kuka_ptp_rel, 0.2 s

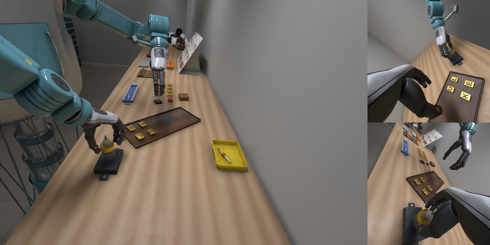R joints 111 8 -147 97 36 5 66, 426 -5 75, 1 1 -100, 18 98 1, 46, tips 15 16 124, 22 77 126, 4 77 125. L joints 36 60 -31 119 74 -68 -7, 429 244 170, 0 0 -100, -66 76 0, 59, tips 15 -10 124, 21 -84 126, 4 -84 125. Torso joints 386. Base. Camera 776 -279 423, -33 78 -53, 89 45 9

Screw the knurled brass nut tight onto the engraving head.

R: PTP_REL {A1 -0.32, A2 0.08, A3 0.45, A4 -1.67, A5 -18.31, A6 3.20, A7 15.44}
R: GRIP(45.7)
L: PTP_REL {A1 0.13, A2 0.07, A3 0.11, A4 0.08, A5 0.15, A6 -0.13, A7 0.05}
L: GRIP(59.6)
SET_torso({t1 -1.3})
